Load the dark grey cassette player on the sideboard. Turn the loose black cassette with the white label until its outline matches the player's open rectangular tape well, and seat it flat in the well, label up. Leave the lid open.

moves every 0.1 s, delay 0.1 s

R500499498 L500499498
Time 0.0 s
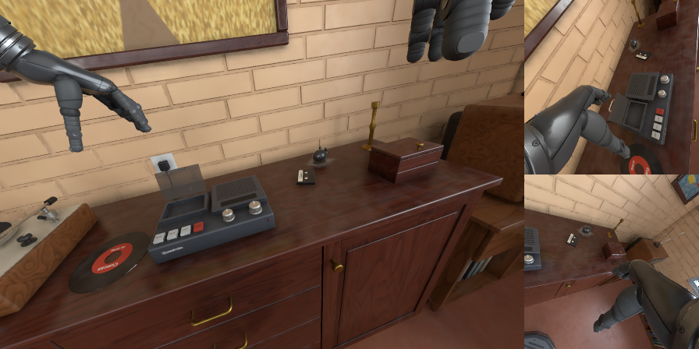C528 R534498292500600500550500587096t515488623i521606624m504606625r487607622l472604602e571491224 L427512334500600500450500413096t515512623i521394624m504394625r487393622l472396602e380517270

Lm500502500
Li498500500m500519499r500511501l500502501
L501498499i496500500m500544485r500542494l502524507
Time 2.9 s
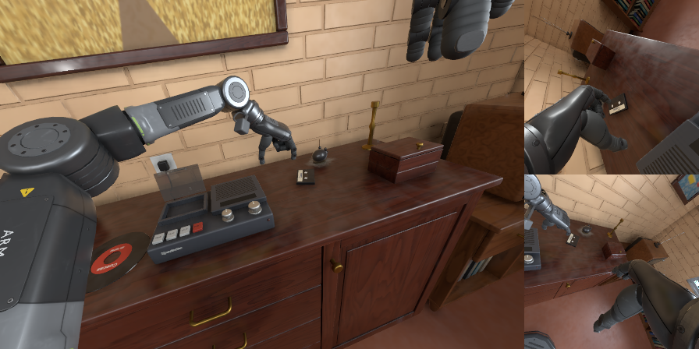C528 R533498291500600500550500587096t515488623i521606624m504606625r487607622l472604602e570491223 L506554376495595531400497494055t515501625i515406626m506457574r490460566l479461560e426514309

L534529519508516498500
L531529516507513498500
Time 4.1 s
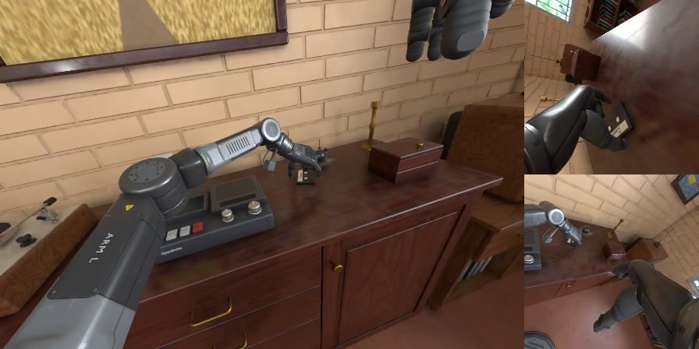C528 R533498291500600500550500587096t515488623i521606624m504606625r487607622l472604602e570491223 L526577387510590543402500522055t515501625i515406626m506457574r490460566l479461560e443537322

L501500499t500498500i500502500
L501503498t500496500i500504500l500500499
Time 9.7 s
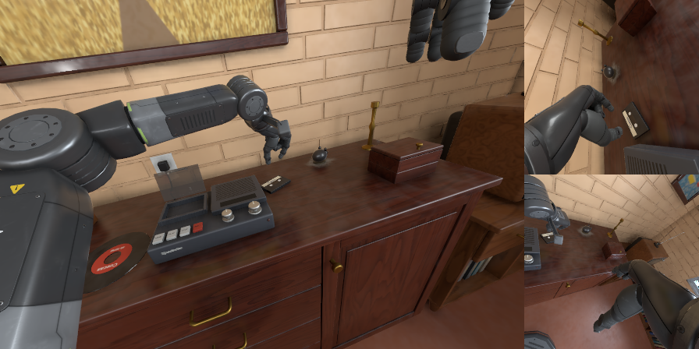C528 R534498292500600500550500587096t515488623i521606624m504606625r487607622l472604602e570491224 L502553378477594527424500435025t515481624i515425626m506456574r490460566l479461559e427512307

L507503512497481495500t500517500i500484500e519512511
L507503512497481494500e520512511
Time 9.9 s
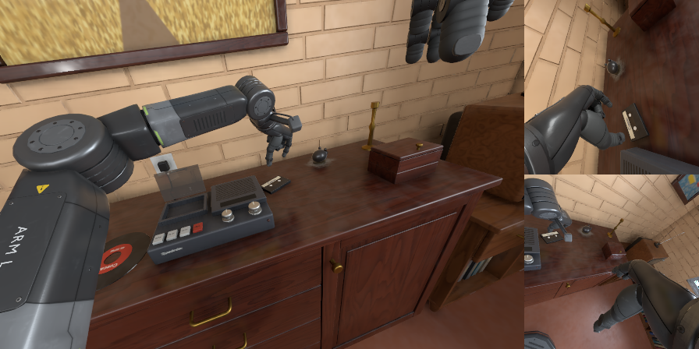C528 R533498292500600500550500587096t515488623i521606624m504606625r487607622l472604602e570491224 L504554380477595521434500425042t515492625i515413626m506456574r490460566l479461559e431514310

L507503511497481494500e519511509
L505503510496481493500e518515511
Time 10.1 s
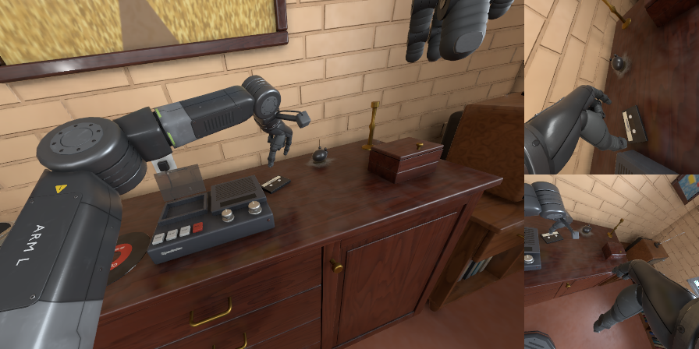C528 R533498291500600500550500587096t515488623i521606624m504606625r487607622l472604602e570491223 L505555383479597515444501417053t515500624i515406626m506456574r490460566l479461559e435516312

L504503509497482493500e515521513
L502503509497482493500e512530515
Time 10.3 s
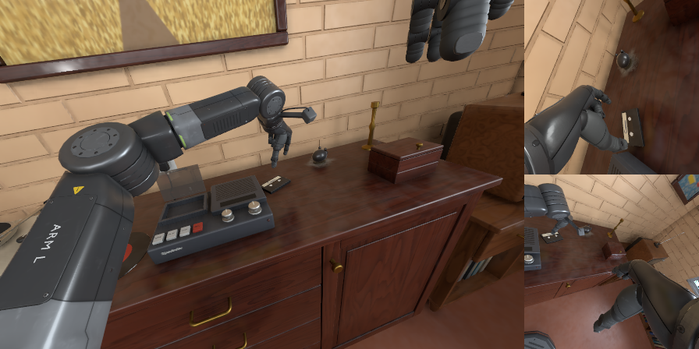C528 R533498291500600500550500587096t515488623i521606624m504606625r487607622l472604602e570491224 L506556385482598510456501410054t515501624i515406626m506456574r490460566l479461559e438519314

L500503508497482492500e510533515
Re500501501 L498504508497482491500e509529512
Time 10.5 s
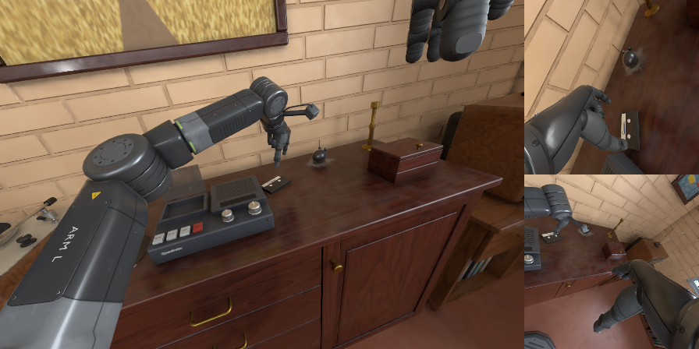C528 R533498291500600500550500587096t515488623i521606624m504606625r487607622l472604602e570491224 L507557387486599506468501405054t515501624i515406626m506456574r490460566l479461559e441524317

L497503507497482490500e506520507
L497502505498483490500e503508503
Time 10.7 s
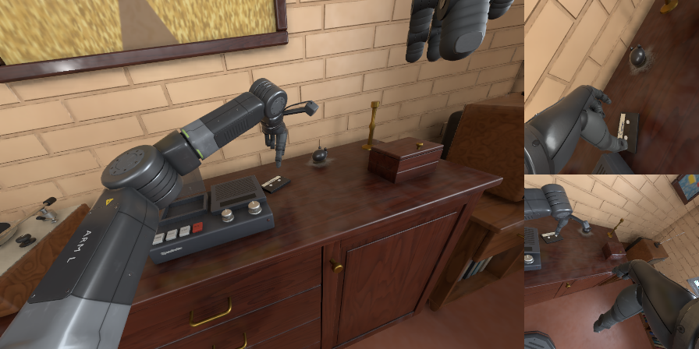C528 R533498291500600500550500587096t515488623i521606624m504606625r487607622l472604602e570491223 L506558388492600502480500402054t515501624i515406626m506456574r490460566l479461559e442530319

L496501503499483490500e499503501
L495501502499483490500
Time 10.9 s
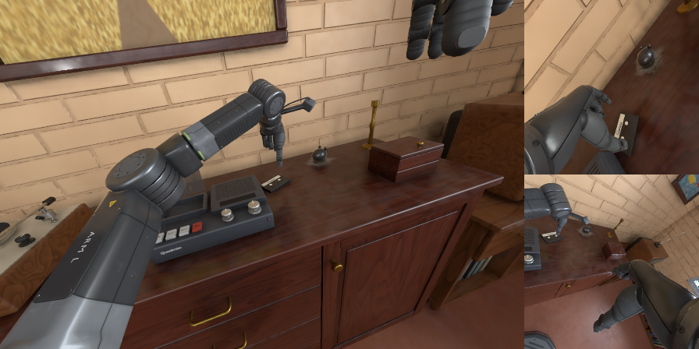C528 R533498291500600500550500587096t515488623i521606624m504606625r487607622l472604602e570491223 L506559389499600500492500400054t515501624i515406626m506456574r490460566l479461559e442532320

L494502502499483490500
L495501502500483490500
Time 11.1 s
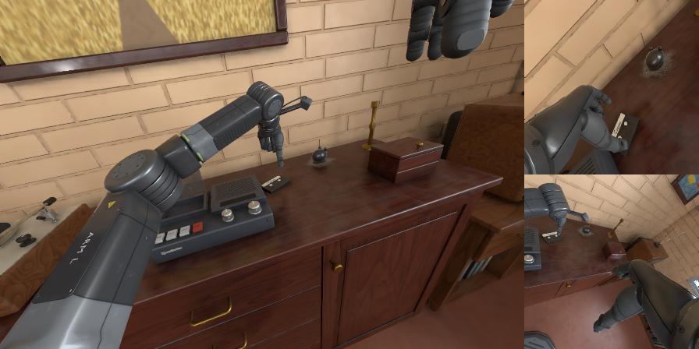C528 R533498291500600500550500587096t515488623i521606624m504606625r487607622l472604602e570490223 L505559390507600499504499400054t515501624i515406626m506456574r490460566l479461559e441533320

L496501501501483491500
L497501501502482491500
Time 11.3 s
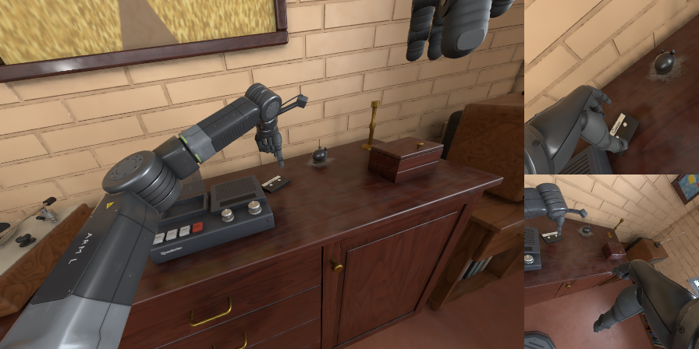C528 R533498291500600500550500587096t515488623i521606624m504606625r487607622l472604602e570490223 L504560391514599501516499401054t515501624i515406626m506456574r490460566l479461559e440533320

L498501501503481492500
L498503500503481493500
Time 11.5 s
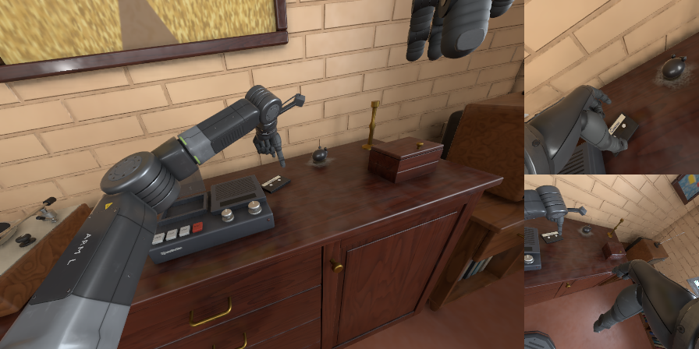C528 R533498291500600500550500587096t515488623i521606624m504606625r487607622l472604602e570491223 L504560391520598505529499404054t515501624i515406626m506456574r490460566l479461559e439533320

L499507500503482494500
L500512500504482494500e505509504
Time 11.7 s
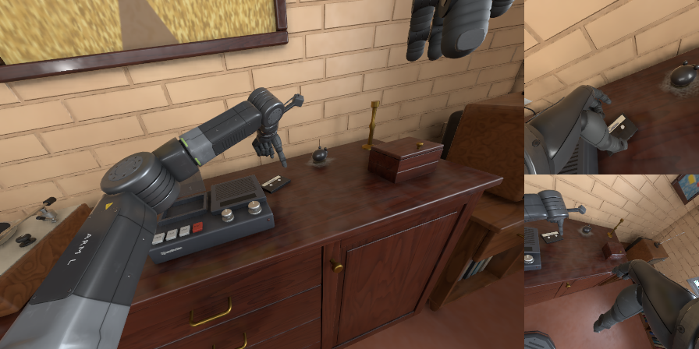C528 R533498291500600500550500587096t515488623i521606624m504606625r487607622l472604602e570490223 L504561392523597509541499409054t515501624i515406626m506456574r490460566l479461559e439534320

L502518500504483495500e505509503
L502525501503485497500e506504501
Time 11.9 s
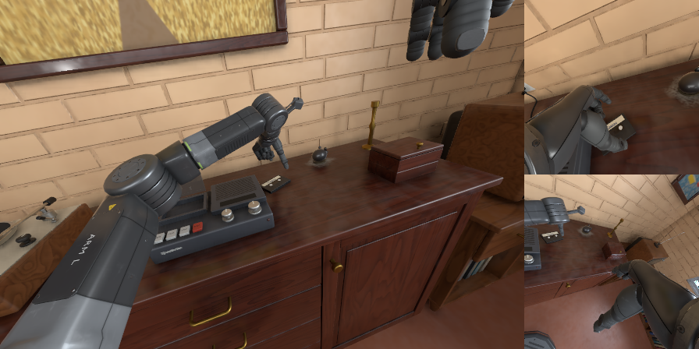C528 R533498291500600500550500587096t515488623i521606624m504606625r487607622l472604602e570490223 L504564392526595515553499415054t515501624i515406626m506456574r490460566l479461559e439535321

L501528501502489498500e506505502
L501526500502493498500
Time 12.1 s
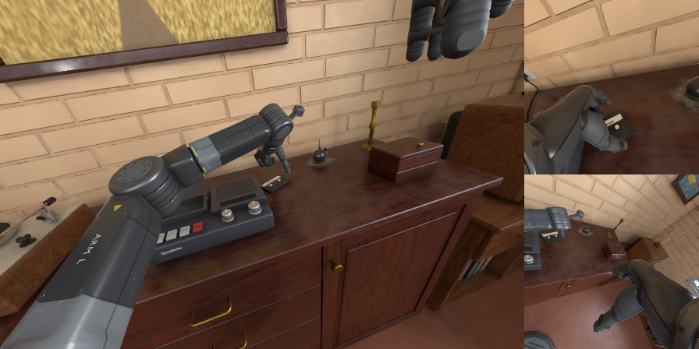C528 R533498291500600500550500587096t515488623i521606624m504606625r487607622l472604602e570491223 L504570393526595520561500421054t515501624i515406626m506456574r490460566l479461559e440536321

L500519499
L500509499
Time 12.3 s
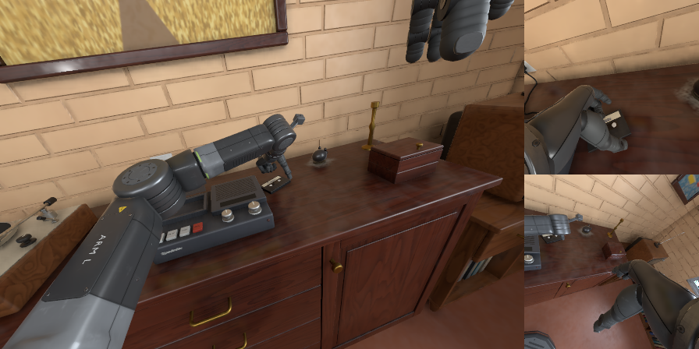C528 R533498291500600500550500587096t515488623i521606624m504606625r487607622l472604602e570491223 L504576394526594522564500423054t515501624i515406626m506456574r490460566l479461559e441538322

L500500499
hold
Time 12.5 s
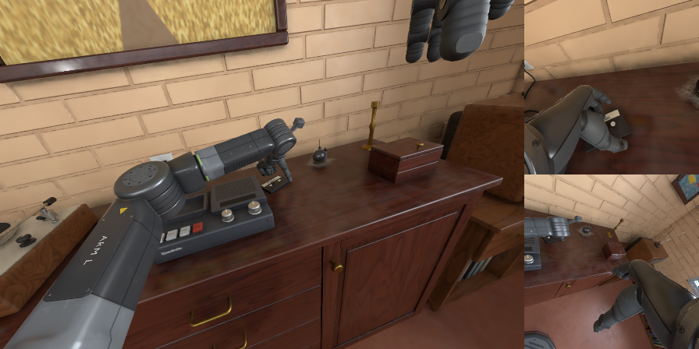C528 R533498291500600500550500587096t515488623i521606624m504606625r487607622l472604602e570491223 L504577394527594522564500423054t515501624i515406626m506456574r490460566l479461559e440539322

hold
hold
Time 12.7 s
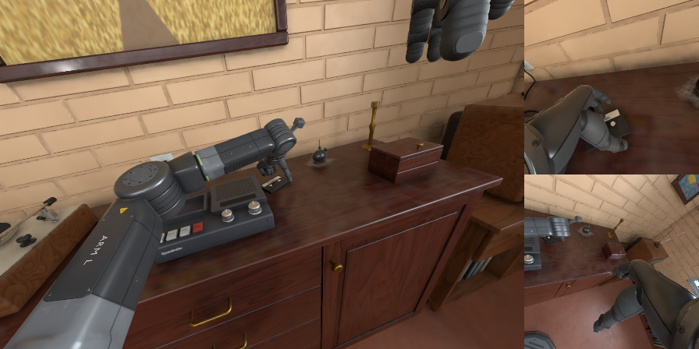C528 R533498291500600500550500587096t515488623i521606624m504606625r487607622l472604602e570491223 L504577394526594522564500423054t515501624i515406626m506456574r490460566l479461559e440539322

hold
L500497498
hold
L501497498
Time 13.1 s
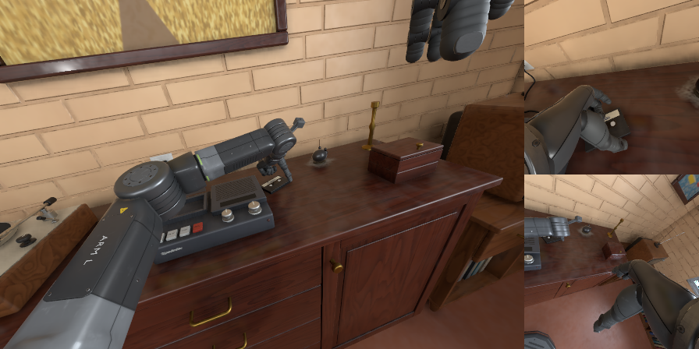C528 R533498291500600500550500587096t515488623i521606624m504606625r487607622l472604602e570491223 L504577394526594522564500423054t515501624i515406626m506456574r490460566l479461559e440539322

hold
hold
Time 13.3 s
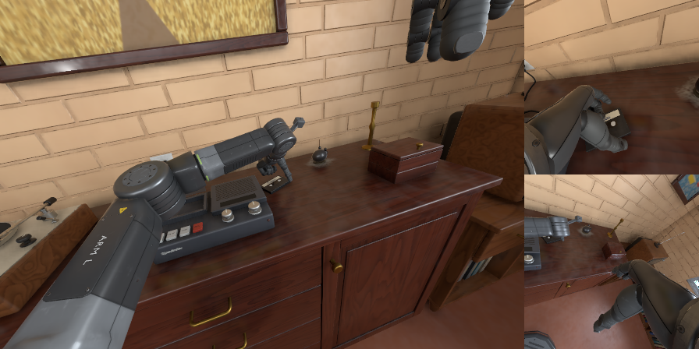C528 R533498291500600500550500587096t515488623i521606624m504606625r487607622l472604602e570491223 L504577393526594522564500423054t515501624i515406626m506456574r490460566l479461559e440539322

hold
L499504499500499500500t500498500i500501500
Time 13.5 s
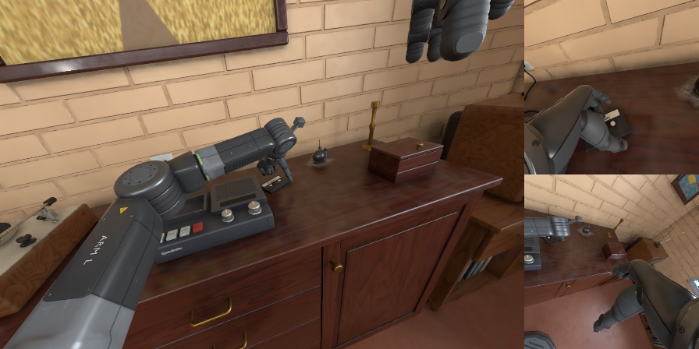C528 R533498291500600500550500587096t515488623i521606624m504606625r487607622l472604602e570491223 L505576393526594522564500423054t515501624i515406626m506456574r490460566l479461559e440539322

L499510498t500496500i500502500m500500499
L499512498t500492501i500507501m500500497r500500498l500500498
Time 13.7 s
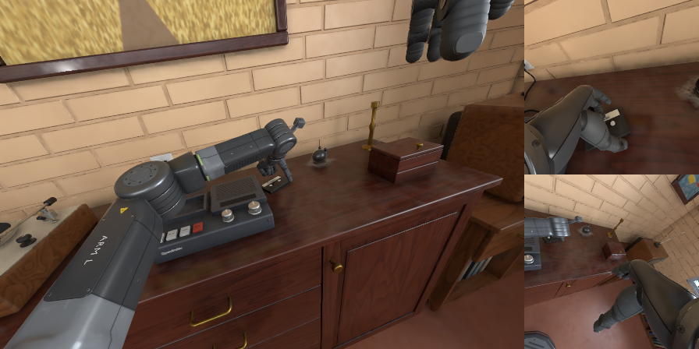C528 R533498291500600500550500587096t515488623i521606624m504606625r487607622l472604602e570491223 L504578393526594522565500424053t515500624i515407626m506456574r490460566l479461559e440539322

L500510499t500498500i500502500m499500500r500500501l500500501
L500506499t500496500i500502500r500501500l500499500
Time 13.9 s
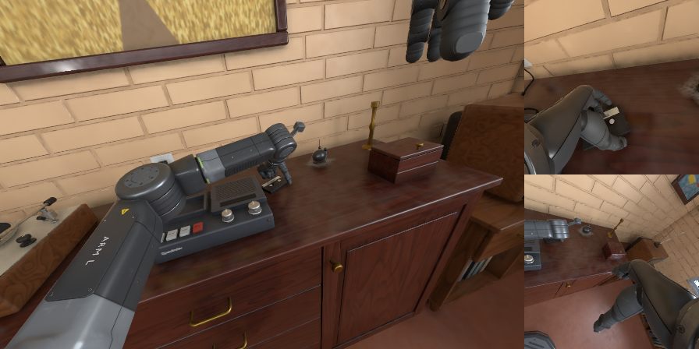C528 R533498291500600500550500587096t515488623i521606624m504606625r487607622l472604602e570491223 L504580393526594522565500424047t515496625i515410626m506456573r490460565l479461559e440540322

Lt500502499i500497499m500500502r500500501l500500501
Lt500498500i500501500
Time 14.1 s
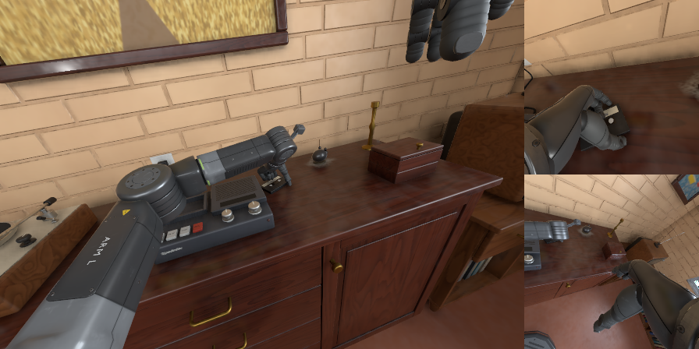C528 R533498291500600500550500587096t515488623i521606624m504606625r487607622l472604602e570491223 L504582393526594522565500424047t515495625i515410626m506457574r490460566l479461559e440541322

Li500500499
Lt500495500i500504500
Li500504500
Li500505500
Lt499496500i500504500
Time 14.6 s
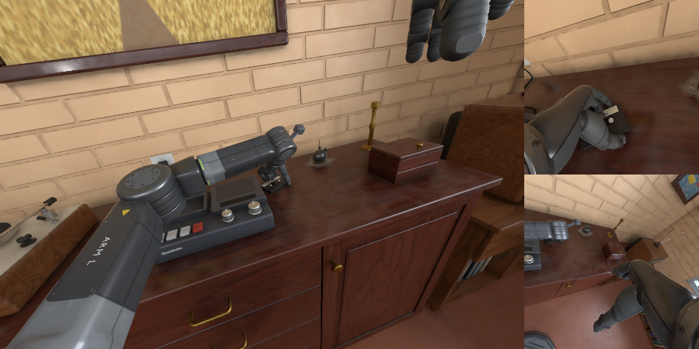C528 R533498291500600500550500587096t515488623i521606624m504606625r487607622l472604602e570491223 L504582393526594522565500424042t516492624i515413626m506456575r490460566l478461560e440541322

Lt499496500i500504500
Lt499498500i500502500
Lt500493500i500507500m500500498r500500498l500500498
Lt500488499i501512499m500500497r500500497l501500497
Lt500486499i501513499m500500497r500500497
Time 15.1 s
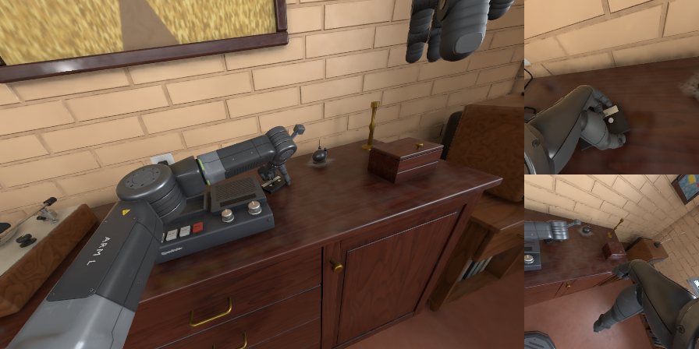C528 R533498291500600500550500587096t515488623i521606624m504606625r487607622l472604602e570491223 L504582393526594522565500424040t515491624i515415625m506456574r490460566l478461559e440541322

Lt500485499i501514499m500500497r500500497l501499497
Lm500500497r500500497
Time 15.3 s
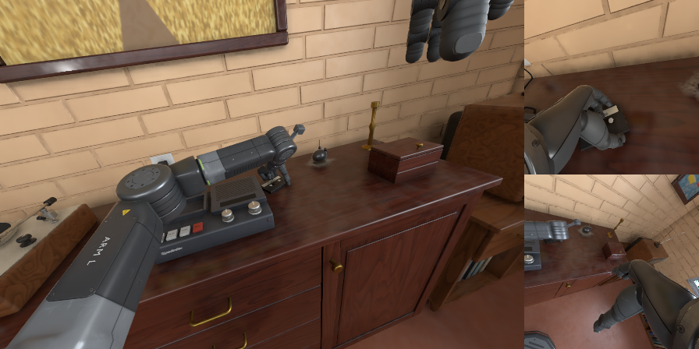C528 R533498291500600500550500587096t515488623i521606624m504606625r487607622l472604602e570491223 L504582393526594522565500424039t515491624i515416625m506456572r490460563l479461557e440541322

Lm500500497r500500497l501500498
Lm500500497r500500497l500500498
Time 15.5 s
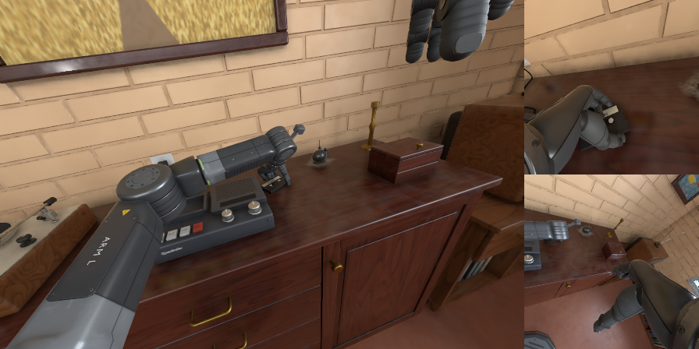C528 R533498291500600500550500587096t515488623i521606624m504606625r487607622l472604602e570491223 L504582393526594522565500424039t515490624i515417625m506456570r490460562l479460555e440541322

hold
Lm500500497r500499497l500500498
R500495497 L500494498e503487497
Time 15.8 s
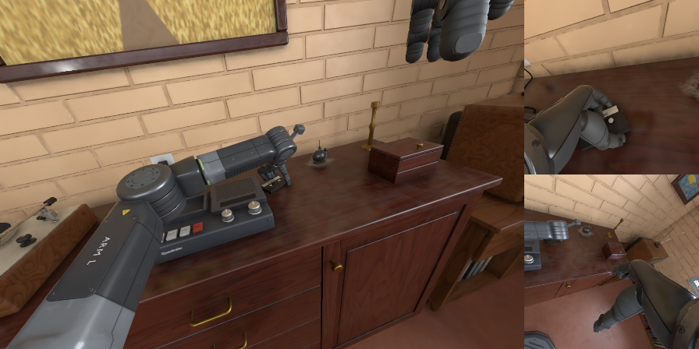C528 R533498291500600500550500587096t515488623i521606624m504606625r487607622l472604602e570491223 L504582393526594522565500424039t515490624i515417625m506456567r490460559l479460554e440541322

R499487495501500500500e500495505 L500484497t501486499m500500497l500499498e506465490
R498478494e499488506 L500473497501500500500e507460488
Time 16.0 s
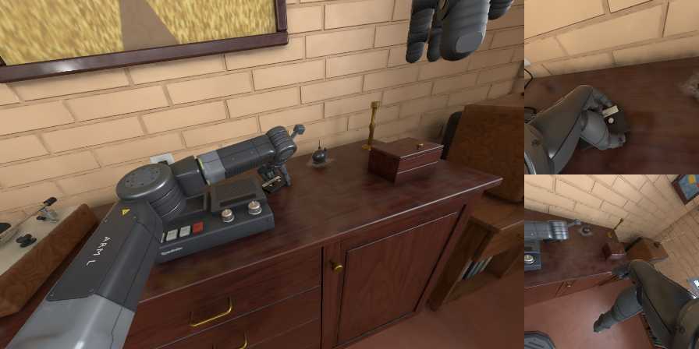C528 R533498291500600499550500587096t515488623i521606624m504606625r487607622l472604602e570491223 L504582393526594522565500424039t515490624i515417625m506456566r490459558l479460553e440539322

R499474495e498483505 L500470497t501485499m500499498r499499499e505476492
R501479499e499483504 L500480498e505502498
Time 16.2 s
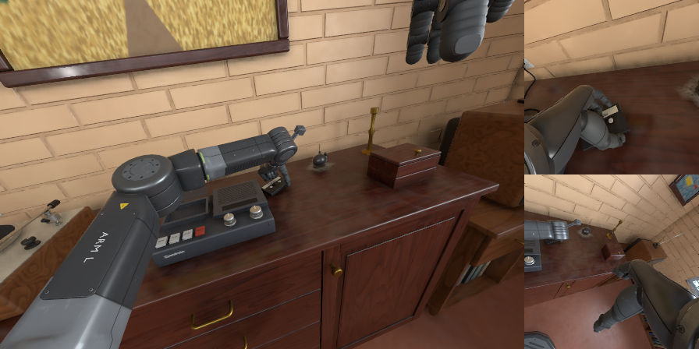C527 R534498293500600500550500587096t515488623i521606624m504606625r487607622l472604602e571493226 L506581395527594523564500424039t515490624i515417625m506456564r490459557l479459551e442534321

R503489504499500500500e500490506 L500492501e504517502
R503498505e501499507 L500501502r500498499l500499500e503516502
